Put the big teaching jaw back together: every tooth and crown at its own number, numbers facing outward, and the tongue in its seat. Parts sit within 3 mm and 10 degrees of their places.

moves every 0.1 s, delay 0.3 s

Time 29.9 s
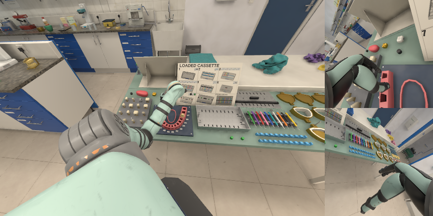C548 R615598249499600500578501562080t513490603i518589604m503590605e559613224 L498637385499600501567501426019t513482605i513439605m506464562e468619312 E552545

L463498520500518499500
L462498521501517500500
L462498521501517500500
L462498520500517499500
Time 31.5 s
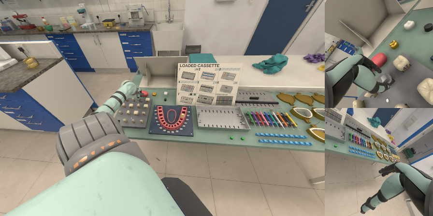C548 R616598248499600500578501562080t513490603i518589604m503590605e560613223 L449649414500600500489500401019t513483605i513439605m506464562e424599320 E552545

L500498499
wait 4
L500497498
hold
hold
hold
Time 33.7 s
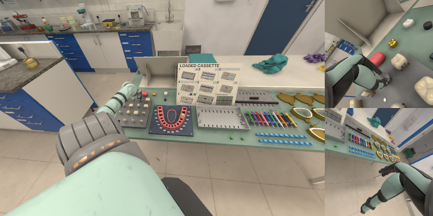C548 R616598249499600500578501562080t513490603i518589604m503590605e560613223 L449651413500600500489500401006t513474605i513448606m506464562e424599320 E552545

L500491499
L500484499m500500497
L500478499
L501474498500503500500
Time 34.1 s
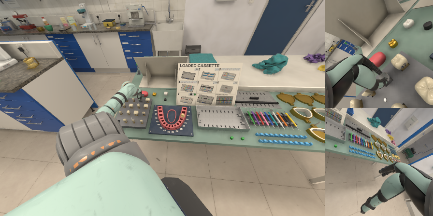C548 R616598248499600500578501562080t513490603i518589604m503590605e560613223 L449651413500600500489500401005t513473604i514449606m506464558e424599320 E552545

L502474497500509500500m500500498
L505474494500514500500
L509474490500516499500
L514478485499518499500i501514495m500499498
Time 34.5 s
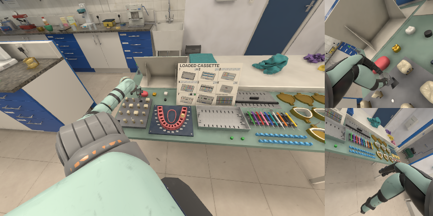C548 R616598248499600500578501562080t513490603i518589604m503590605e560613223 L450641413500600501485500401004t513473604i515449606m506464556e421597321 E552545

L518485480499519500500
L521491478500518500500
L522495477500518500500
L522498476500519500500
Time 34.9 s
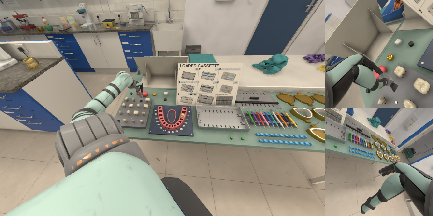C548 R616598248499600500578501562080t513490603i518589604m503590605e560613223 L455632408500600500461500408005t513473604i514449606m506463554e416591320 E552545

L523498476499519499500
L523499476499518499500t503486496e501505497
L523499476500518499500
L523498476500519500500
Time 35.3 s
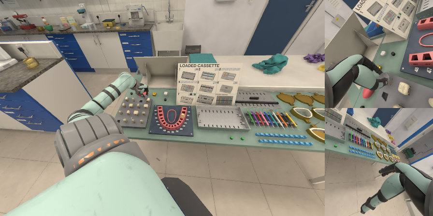C548 R616598249499600500578501562080t513490603i518589604m503590605e560613223 L465631399500600501437500423005t513473604i514449606m506463553e413591318 E552545

L522498476499519500500
L522499476499518499500
L523499476499518499500
L523500476500519500500
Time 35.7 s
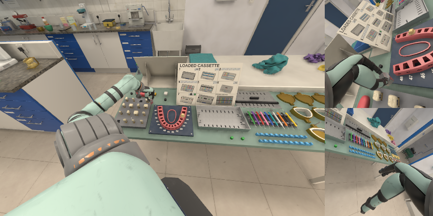C548 R616597248499600500578501562080t513490603i518589604m503590605e560613224 L475631389500600501417500444005t514473605i514449606m506463553e413592317 E552545

L522502477500519500500
L518505481499516500500e509507503
L512508487499512500500
L506506493500507499500
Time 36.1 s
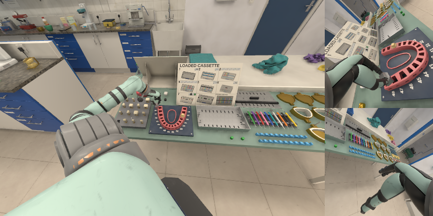C548 R616597249499600500578501562080t513490603i518589604m503590605e560613224 L483631380500600500406500465005t514473605i514449606m506463553e414592318 E552545

L502502496500503499500
hold
hold
hold
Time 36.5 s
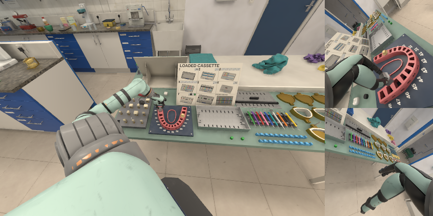C548 R616598249499600500578501562080t513490603i518589604m503590605e560613223 L489635374500600500401500484005t514473605i514449606m506463553e417594319 E552545

L500507500
L501515501500499501500
L501518501
L500519499
L499516498501500500500
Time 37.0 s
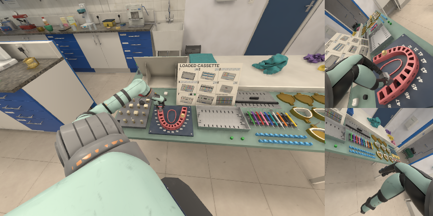C548 R616598249499600500578501562080t513490603i518589604m503590605e560613223 L489636374501600499401501484005t514473605i514449606m506463553e418595319 E552545

L499513498
L500509498
L500507499
L500504499
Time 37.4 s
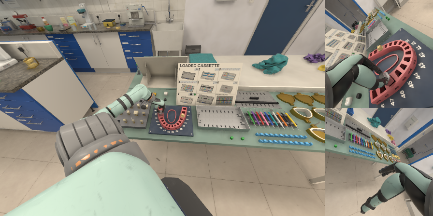C548 R616598249499600500578501562080t513490603i518589604m503590605e560613223 L489644374500600499401500483005t514473605i514449606m506463553e420599317 E552545

L500501499
L500500499
hold
hold
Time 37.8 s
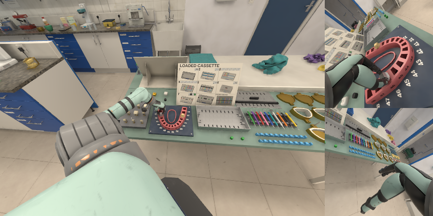C548 R616598249499600500578501562080t513490603i518589604m503590605e560613223 L489649374500600500401500484005t514473605i514449606m506463553e422601316 E552545

R500499499 Lt501493498i500507498
Lt500499500i500501500
Lt500501500i500499500
Lt500502500i500498500
Lt500502500i500497500
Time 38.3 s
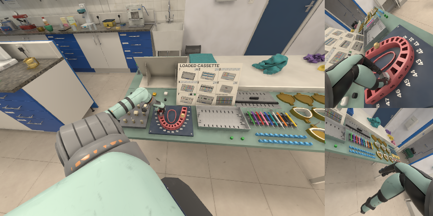C548 R616598249499600500578501562080t513490603i518589604m503590605e560613224 L489650375500600500401500483005t514473605i514449606m506463553e422601316 E552545

Lt500503500i500497500
Lt500508500i500492500m500501504
Lt499508499m500501506
Lt499506499i499496499m500501507
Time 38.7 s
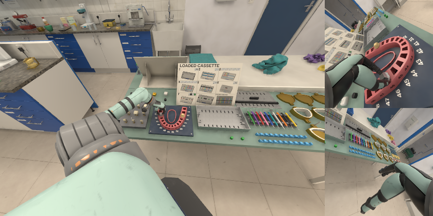C548 R616598249499600500578501562080t513490603i518589604m503590605e560613223 L489650375500600500401500483009t514476605i514446606m506463553e422601316 E552545

Lt499501500m499500505
Lt499499500m499500504
hold
L500495499
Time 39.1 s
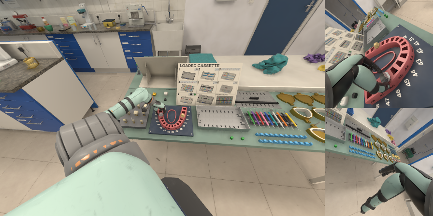C548 R616598249499600500578501562080t513490603i518589604m503590605e560613223 L489650374500600500401500483019t514483604i514440606m506464558e422601316 E552545

L500488499t500499500
L499481498
L499476498
L500475500500497500500t500507500i500493500e495492504
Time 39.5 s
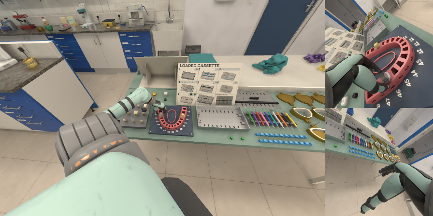C548 R616598249499600500578501562080t513490603i518589604m503590605e560613223 L489649374500600500401500483018t513482604i513440605m505464562e422601316 E552545

L500478502500493500500t500510500i500491500
L500480507500489500500
L501483514500486500500t500505500
L502488520500484500500
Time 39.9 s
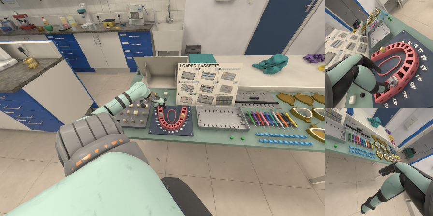C548 R616598249499600500578501562080t513490603i518589604m503590605e560613223 L489640375500600500402500481019t513482604i513438605m505464562e419597318 E552545

L502494523500484500500
L501497521500487500500
L501498515501490500500
L501498508501494500500
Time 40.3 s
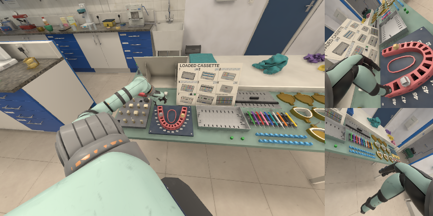C548 R616598249499600500578501562080t513490603i518589604m503590605e560613224 L490634381499600500408499462031t513491604i513431605m505464562e419594321 E552545

L499498502
L499498500
hold
hold
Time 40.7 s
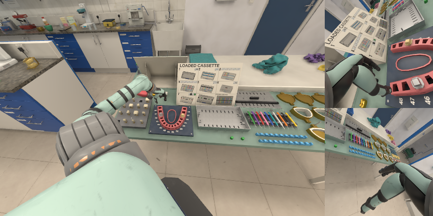C548 R616598248499600500578501562080t513490603i518589604m503590605e560613223 L490633388499600499415499448031t513491604i513431605m505464562e422594323 E552545

B499504500
B497517500
B493531500
B491541500
B491542500
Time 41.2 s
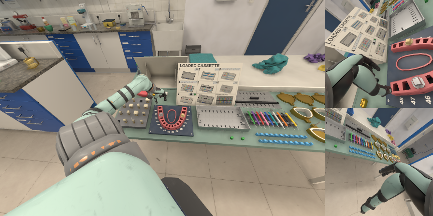C548 R615598249499600500578501562080t513490603i518589604m503590605e559613224 L490633389499600500415499448031t513491604i513431605m505464562e421594324 E552545

B492535500
B495521500
hold
hold
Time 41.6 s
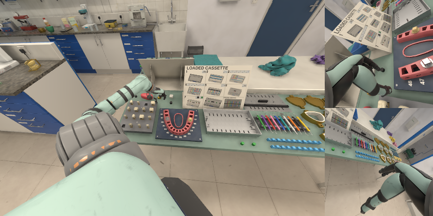C548 R615597249500600500578500562080t513490603i518589604m503590605e560613223 L490634389500600500415500448031t513491604i513431605m505464562e422594323 E552545

hold
hold
hold
L496501502500499499500
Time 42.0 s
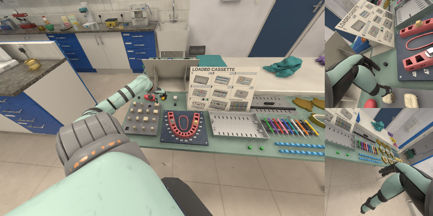C548 R617597247499600500578501562080t513490603i518589604m503590605e562613222 L492633387500600500415500448031t513491604i513431605m505464562e424594322 E552545

hold
hold
hold
hold
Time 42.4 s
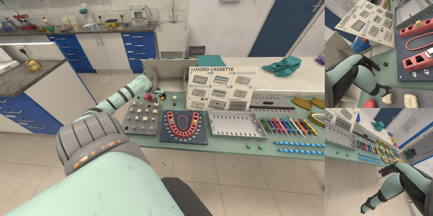C548 R615597249499600500578501562080t513490603i518589604m503590605e560613224 L490634389500600500415500448031t513491604i513431605m505464562e422594323 E552545

L499498506500496500500
L500498513500491500500
L501498519500487500500
L502498523500484500500
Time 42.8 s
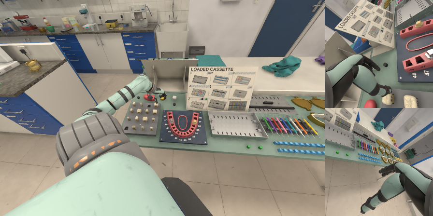C548 R616598249499600500578501562080t513490603i518589604m503590605e560613224 L490633389500600500415500447031t513491604i513431605m505464562e421594324 E552545

L503498525501483500500
L502498525501482500500
L502501525501482500500
L502504525501482500500
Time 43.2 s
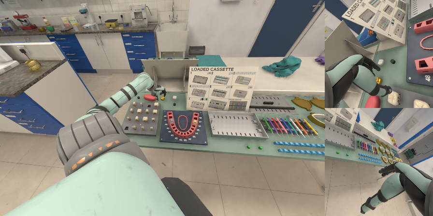C548 R616597249499600500578501562080t513490603i518589604m503590605e560613223 L491633396500600499424499435031t513491604i513431605m505464562e426594327 E552545

L502509521501482500500
L501514517501483500500
L501516511501485500500
L501517504501487501500
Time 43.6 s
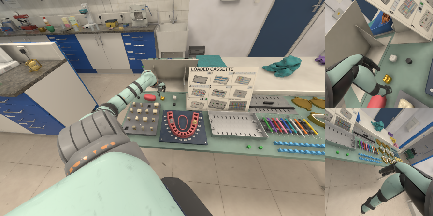C548 R616598248499600500578501562080t513490603i518589604m503590605e560613224 L492635409500600499447499415031t513491604i513431605m505464562e435595331 E552545

L500516500501493501500
L500514499501498500500
L500508499
hold
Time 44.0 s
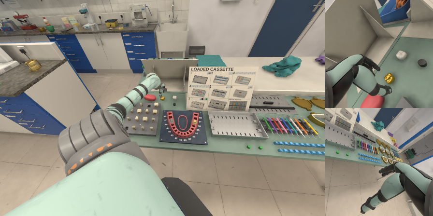C548 R615598248499600500578501562080t513490603i518589604m503590605e560613223 L492642415500600499468499405031t513491604i513431605m505464562e442598332 E552545

L500498498
hold
L499499500
L499503505500499500500
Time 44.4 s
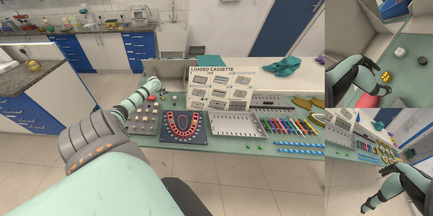C548 R615598248499600500578501562080t513490603i518589604m503590605e560613224 L492647415500600500470500405031t513491604i513431605m505464562e443600332 E552545

L499508511500498500500
L500511514500498500500
L499511513
L499510507501499500500
L500510501t500498500i500501500
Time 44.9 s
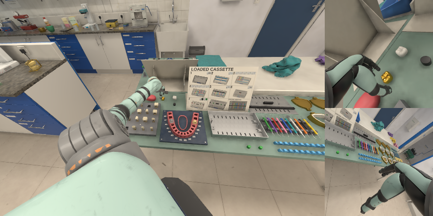C548 R616598248499600500578501562080t513490603i518589604m503590605e560613224 L492649417500600500471500404031t513491604i513431605m505464562e446600333 E552545

L500510499t500494500i500505500
L499510499t500498500i500502500
L500507498500500500500t500494500i500505500
L500503498t500501500i500499500
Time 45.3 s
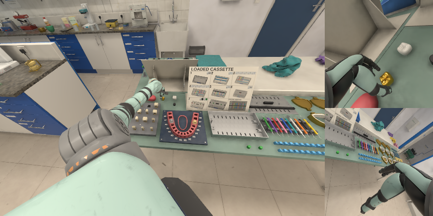C548 R615598248499600500578501562080t513490603i518589604m503590605e560613223 L492654421500600500473500404031t513491604i513431605m505464562e451599335 E552545

L500500499
hold
hold
hold
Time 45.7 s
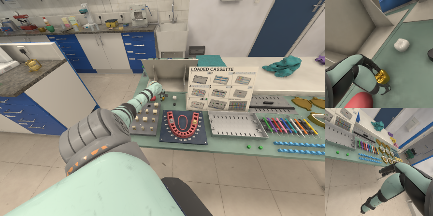C548 R615598248499600500578501562080t513490603i518589604m503590605e560613223 L492659422500600500473500404025t513487605i513435605m505464562e453600335 E552545

Lt500497500i500502500
Lt500495500i500505500
Lt500495500
Lt500495500i500505500
Lt500496500i500504500
Lt500496500i500504500
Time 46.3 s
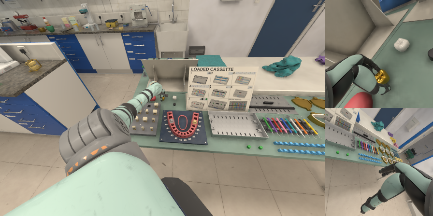C548 R615598248499600500578501562080t513490603i518589604m503590605e560613224 L492659422500600500473500404023t513486605i513436605m505464562e453600335 E552545

Lt500496500i500504500
Lt500496500i500504500
Lt500501500i500501500
Lt500496499i500504499
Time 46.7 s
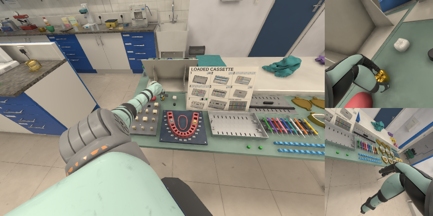C548 R615598248499600500578501562080t513490603i518589604m503590605e560613224 L492659422500600500473500404016t513481605i513441605m505464562e453600335 E552545

Lt501490498i501509498m500500498
Lt501486496i501512497m501500497
hold
L500494499t501487497i502513497m500500497
L500489499i502513497m500500497
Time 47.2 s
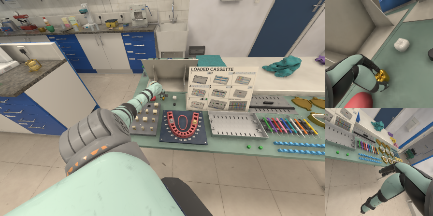C548 R615598248499600500578501562080t513490603i518589604m503590605e560613224 L492659422500600500473500404013t513479604i513442605m505464561e453600335 E552545

L499483498
L499477498500501500500m500500497
L500473498500506500500
L501470497500511500500
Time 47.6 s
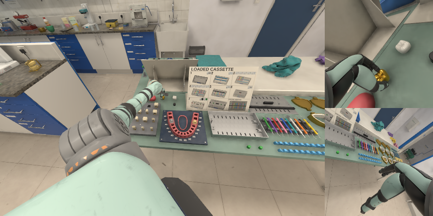C548 R615598248499600500578501562080t513490603i518589604m503590605e560613223 L492657422500600500473500404013t513478604i513442605m505464557e452599335 E552545

L503466495500515500500m500499498
L505463492500517500500
L510465485500517500500
L514471479499518500500
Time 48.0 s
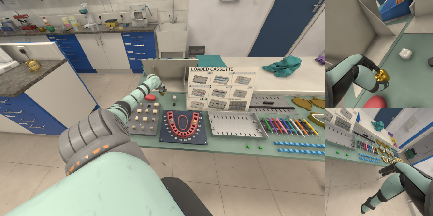C548 R615598248499600500578501562080t513490603i518589604m503590605e560613224 L492647421500600500465500406013t513478604i513442605m505464555e447597335 E552545

L519481474499518499500
L522490471499518499500
L523496469499518500500
L524498468500518500500
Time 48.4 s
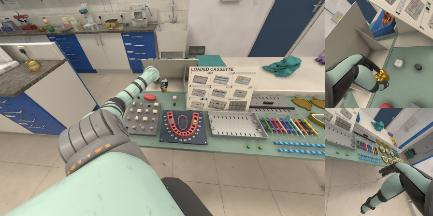C548 R616598248499600500578501562080t513490603i518589604m503590605e560613224 L497632414500600501439500421013t513478604i513442605m505463554e441593336 E552545

L524499468500518500500e503508496
L524499468499518499500
L524498468499518499500
L524498468499518500500
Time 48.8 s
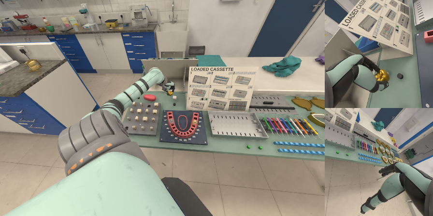C548 R616598248499600500578501562080t513490603i518589604m503590605e560613223 L506631403500600501422500438013t513478604i513442605m505463554e439594335 E552545

L524499468499518500500
L524499468500518500500
L524498468500518500500
L524498468499518499500e514506500
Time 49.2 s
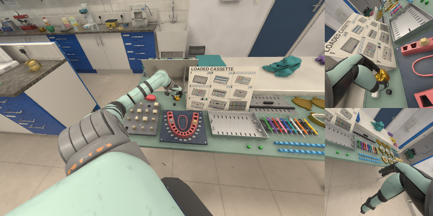C548 R615597248499600500578501562080t513490603i518589604m503590605e560613224 L518630387500600500407500465013t513478604i513442605m505463554e441596334 E552545

L524499468499518499500
L524499468500517500500
L523500468500517500500
L523502469499518500500
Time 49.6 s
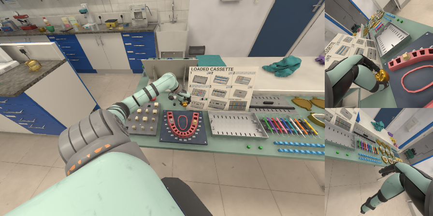C548 R615598248499600500578501562080t513490603i518589604m503590605e560613224 L529631374500600500400500491013t513478604i513442605m505463554e445598334 E552545

L520511473499518500500
L516519478500517500500
L510519486500513499500
L503515494500509499500
